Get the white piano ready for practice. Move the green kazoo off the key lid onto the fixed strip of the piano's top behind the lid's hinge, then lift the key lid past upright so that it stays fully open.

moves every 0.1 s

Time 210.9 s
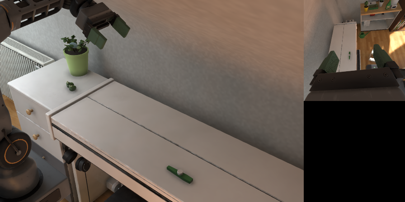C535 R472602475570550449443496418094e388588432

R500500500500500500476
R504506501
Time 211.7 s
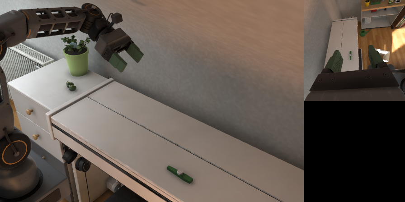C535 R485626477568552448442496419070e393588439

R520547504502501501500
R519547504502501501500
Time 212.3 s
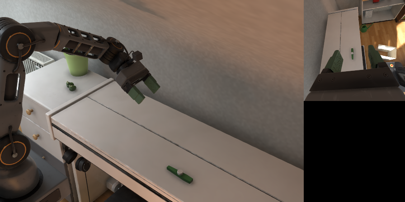C535 R497657479565555448439498421070e407591452

R518548504501501501500
R517548503502501502500
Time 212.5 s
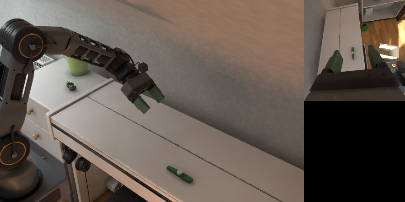C535 R501668480564556448438498422070e413594456

R517548504502501502500
R517548504502501501500
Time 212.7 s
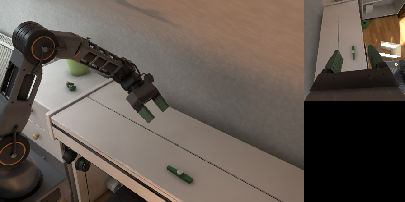C535 R505678481563558448437498422070e420598461

R517549503502501501500
R517549503502501501500
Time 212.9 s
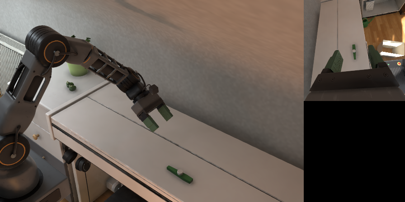C535 R508689481562559448436499423070e426603465

R516549502502501501500
R516548502501501501500
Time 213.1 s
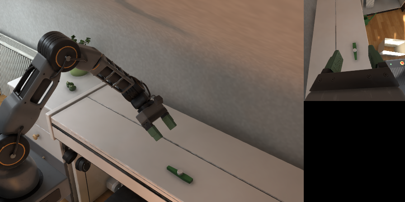C535 R512699482561560448435499424070e432608469

R516548502501501500500
R516548501501501500500
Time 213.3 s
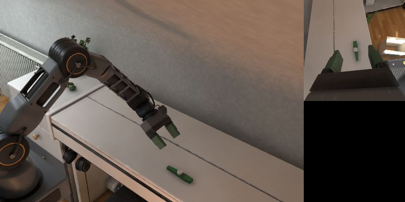C535 R515710482560561448435500424070e438615472

R516547500
R515542499501500501500
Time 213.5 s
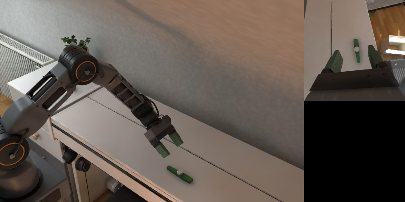C535 R518720482559561448434499425070e443623474

R512534497
R508522497
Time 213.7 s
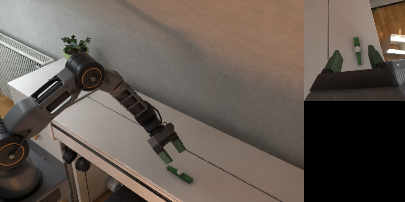C535 R521727481559562448434499425070e447629476

hold
hold
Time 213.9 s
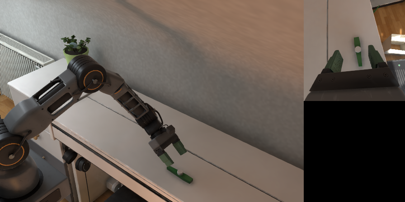C535 R521728481559562448434500425070e448631476

hold
R500500500
R501501498
